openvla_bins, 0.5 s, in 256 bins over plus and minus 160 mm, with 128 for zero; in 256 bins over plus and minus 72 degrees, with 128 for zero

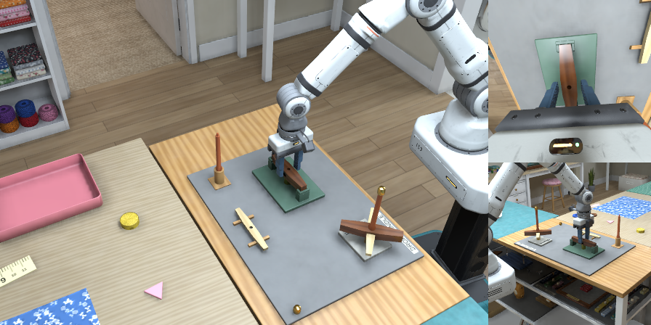R 121 16 1427, 0 74 67, -87 33 -36, 44. Base. Camera 1953, 0 -74 -68

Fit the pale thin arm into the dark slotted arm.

102 147 66 128 128 128 88 128 128 128
